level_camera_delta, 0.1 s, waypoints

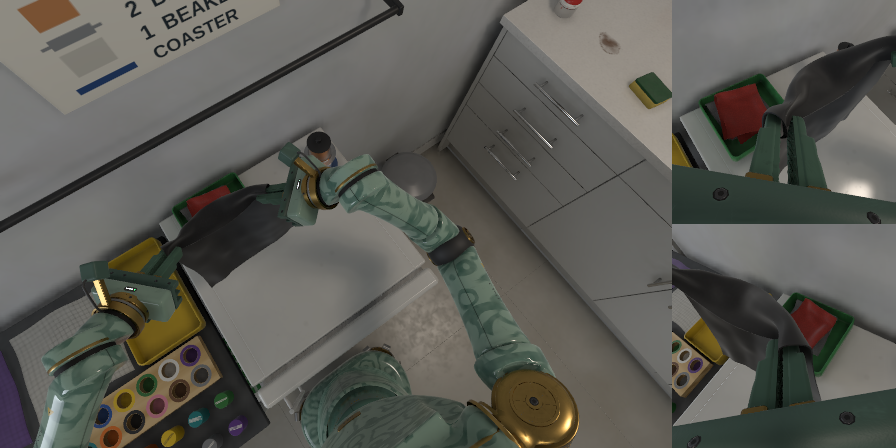R -129 612 251, -79 59 15, 19 0 98, 2. L -286 608 139, 15 58 80, 98 -1 -17, 8. Base. Camera 1795, 0 95 31, 100 0 0

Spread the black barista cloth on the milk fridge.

R501514508500501502498 L501514508499500500499 B500500500
